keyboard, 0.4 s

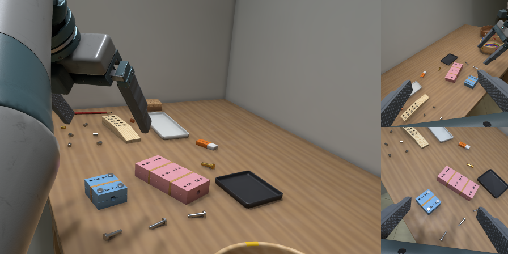R -124 194 547, 22 77 60, 96 -6 -27, 128. L -415 -22 794, 87 47 -12, -18 7 -98, 128. Camera 392, 2 34 94, 100 -7 0

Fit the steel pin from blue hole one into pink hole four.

R> a17 f31 w29 k6 e3
